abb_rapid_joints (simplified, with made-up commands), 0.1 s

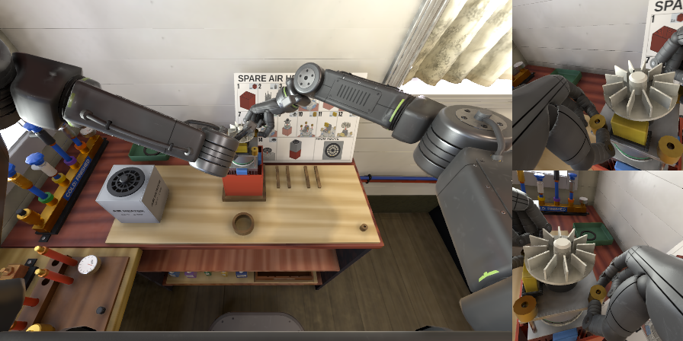R joints 82 24 -91 68 120 -53 -13, 576 4 1004, -37 28 -88, 61 79 -1, 5, tips 13 27 90, 15 52 92, 6 36 59, -9 34 53, -17 33 48. L joints 109 25 -125 122 46 -77 163, 512 71 1005, 33 -34 -88, -71 -70 0, 5, tips 16 -27 90, 15 -52 92, 6 -36 59, -8 -33 53, -17 -33 48. Torso joints 769. Base. Head 0 53. Camera 129 0 1431, 60 0 -80, 0 -100 0
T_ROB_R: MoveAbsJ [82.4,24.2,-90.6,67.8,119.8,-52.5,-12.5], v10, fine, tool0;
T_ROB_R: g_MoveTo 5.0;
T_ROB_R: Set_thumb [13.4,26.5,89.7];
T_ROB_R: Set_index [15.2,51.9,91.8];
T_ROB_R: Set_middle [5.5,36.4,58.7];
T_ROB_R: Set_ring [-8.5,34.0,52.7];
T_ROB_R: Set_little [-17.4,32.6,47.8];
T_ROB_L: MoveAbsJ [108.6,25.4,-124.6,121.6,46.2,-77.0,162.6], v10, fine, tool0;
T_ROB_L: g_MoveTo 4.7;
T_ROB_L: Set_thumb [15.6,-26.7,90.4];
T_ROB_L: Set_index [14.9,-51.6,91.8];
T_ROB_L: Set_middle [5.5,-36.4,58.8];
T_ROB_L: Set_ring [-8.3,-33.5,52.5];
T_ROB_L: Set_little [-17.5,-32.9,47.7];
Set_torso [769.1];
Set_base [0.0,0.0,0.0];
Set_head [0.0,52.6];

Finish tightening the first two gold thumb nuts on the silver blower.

T_ROB_R: MoveAbsJ [87.2,28.8,-99.1,79.9,109.1,-37.5,13.1], v500, fine, tool0;
T_ROB_R: g_MoveTo 0.0;
T_ROB_R: Set_thumb [18.0,51.1,73.6];
T_ROB_R: Set_index [21.1,27.7,72.9];
T_ROB_R: Set_middle [5.5,36.4,56.7];
T_ROB_R: Set_ring [-8.6,34.1,51.0];
T_ROB_R: Set_little [-16.7,32.5,46.6];
T_ROB_L: MoveAbsJ [109.5,31.0,-126.7,123.3,39.6,-65.9,151.8], v300, fine, tool0;
T_ROB_L: g_MoveTo 0.0;
T_ROB_L: Set_thumb [18.7,-52.3,73.1];
T_ROB_L: Set_index [20.8,-27.6,72.8];
T_ROB_L: Set_middle [5.5,-36.4,56.7];
T_ROB_L: Set_ring [-8.3,-33.5,51.4];
T_ROB_L: Set_little [-16.7,-32.9,46.2];
Set_base [0.0,-0.1,0.0];
